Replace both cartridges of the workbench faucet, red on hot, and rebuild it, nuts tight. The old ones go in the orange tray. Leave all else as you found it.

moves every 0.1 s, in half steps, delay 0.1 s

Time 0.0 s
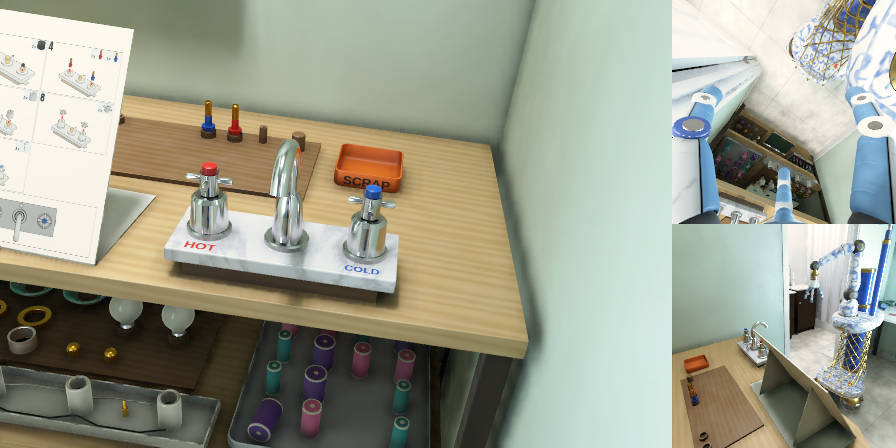C531 R525579266500600500400500498142t500418647i571541647m429541647e472486212

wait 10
Rt500506500i495497500m505497500
Rt500512500i490494500m510494500
Rt500511500i490494500m510494500
Rt500509499i491495499m509495499
Rt500506500i491495500m509495500
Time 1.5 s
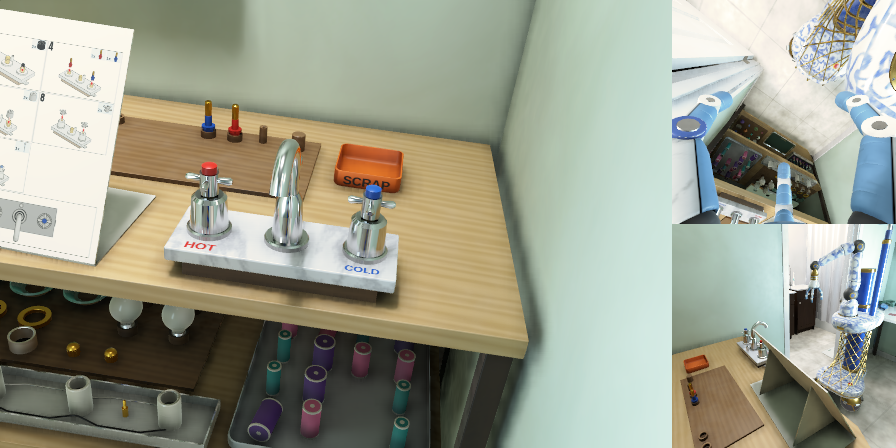C531 R525579266500600500400500498121t500431647i559534647m441534647e472486212

Rt500505500i490495500m510495500
Rt500506500i490494500m510494500
R500494500t500507500i490494500m510494500
R500482500t500508500i490494500m510494500e500482500
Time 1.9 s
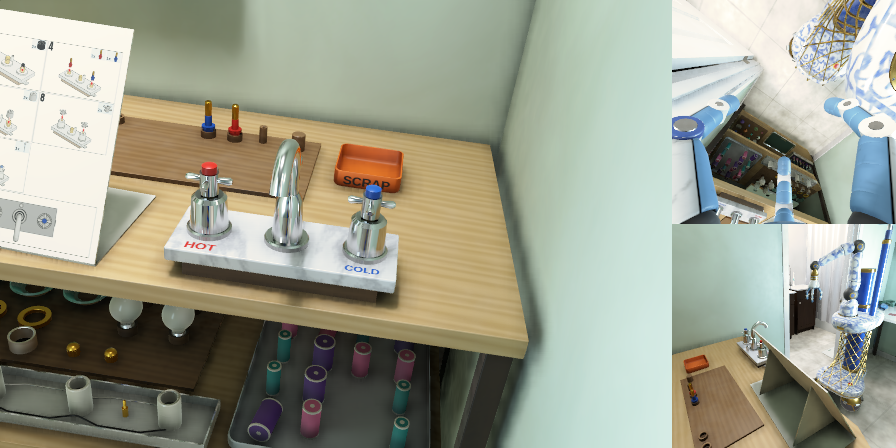C531 R525579266500600500400500498095t500440647i546526647m454527647e471486212

R500466500t500508500i490494499m510494499e500464500
R500456500t500508500i490494495m510494495e500456500
R500454500t500508500i490494490m510494490e500458500
R500460500t500508500i489494487m511494487e500458500
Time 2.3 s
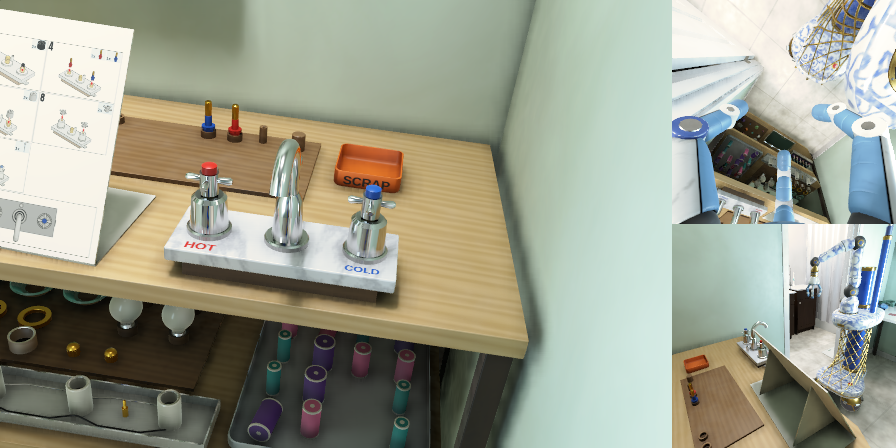C531 R525569266500600500400500498067t500450647i532519640m468519640e471478212

R500476500t500511496i495497493m505497493e501468502
R500492500t500512491i496498495m504498495
Rt500512488i498499498m502499498
Rt500512491i497498498m503498498
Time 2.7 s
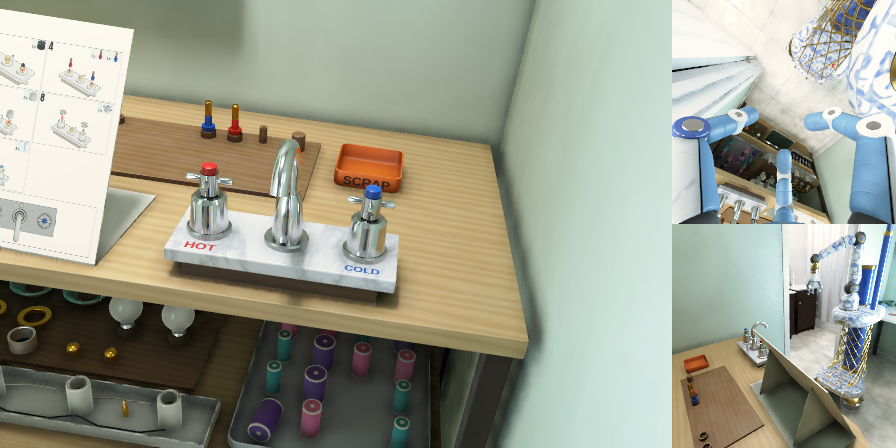C531 R525567266500600500400500498048t500466636i527516633m473516633e472474213

Rt500515496i485491492m515491492
Rt500498501i499500500m501500500
Rt500497498
R497498503t500496497
